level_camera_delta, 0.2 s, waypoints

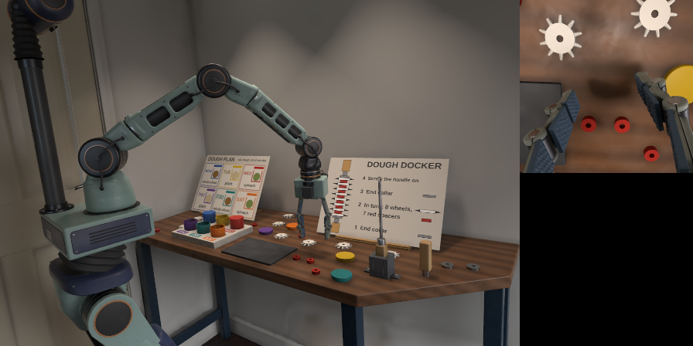R 145 400 1124, 2 100 3, 92 0 -39, 69. Base. Camera 472, -1 17 99, 100 8 0

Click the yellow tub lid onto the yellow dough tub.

R539506465498505500500 B500500500
